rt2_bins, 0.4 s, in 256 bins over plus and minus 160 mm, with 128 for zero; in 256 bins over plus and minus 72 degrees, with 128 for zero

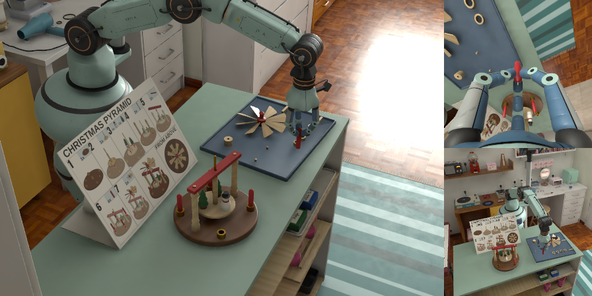R 664 38 157, 0 1 -100, 52 -85 -1, 9, tips 0 -12 146, 10 6 146, -11 6 146. Base. Camera 1097 -1313 1114, -36 72 -59, 89 45 0

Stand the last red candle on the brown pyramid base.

0 128 47 134 128 128 127 255 128 128 128 128 128 128 128 128 128 128 128 128
